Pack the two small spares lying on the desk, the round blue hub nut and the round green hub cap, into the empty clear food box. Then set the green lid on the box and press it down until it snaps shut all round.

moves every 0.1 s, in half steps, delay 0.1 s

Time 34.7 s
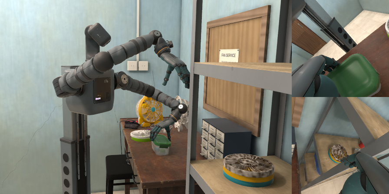C509 R534528532500600500582500442096t515488623i521606624m504606625r487607622l472604602e458505515 L524622631489599492597512519096t515509624i521398625m504399625r488399621l472403606e506556673

L490504500501500494500
L494506499504500489500
L494508499504500489500t500487503i499508502r500503501
L494510499504500489500
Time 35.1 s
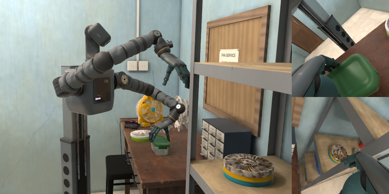C509 R534528532500600500582500442096t515488623i521606624m504606625r487607622l472604602e458505515 L523623631494600494598507519096t515509624i521398625m504399625r488399621l472403606e506554674

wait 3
Lt500493502i500504501m500501500r500501500
Lt500501500i500501500m500501500r500501500
L496498499i500499500m500499500r500499500l500499500
Lt500501500i500498500m500498500r500498500l500498499
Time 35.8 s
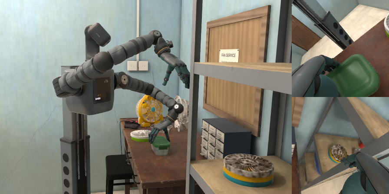C509 R534528532500600500582500442096t515488623i521606624m504606625r487607622l472604602e458505515 L523624631499600496598502519096t515511623i521398625m504399625r488399622l472403606e505553675

L498496500t500501500i500498499m500497500r500497500l500498499
L498494500t500502499i500498499m500497500r500497500
L500484500504500499500t500506497i500491496m500493498r500493498l501497499
L500474498507500496500t500505497i500488495l501496498
